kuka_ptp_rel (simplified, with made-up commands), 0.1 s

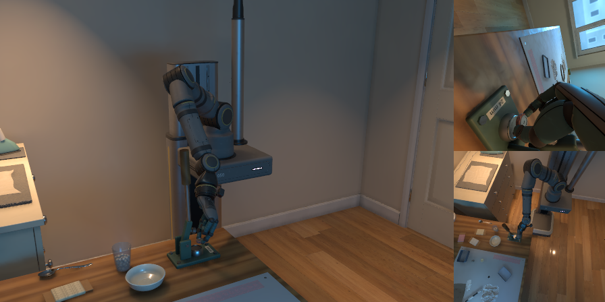R joints -113 -50 -140 113 39 -26 -102, 478 -262 54, -1 -44 -90, 100 -1 0, 9, tips 14 25 104, 13 55 105, 6 38 52. Torso joints 534. Camera 1476 -709 636, -85 45 -28, 47 88 0

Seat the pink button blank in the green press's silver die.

PTP_REL {A1 0.54, A2 -1.15, A3 0.64, A4 -0.51, A5 0.10, A6 -0.47, A7 -1.11}
GRIP(0.0)
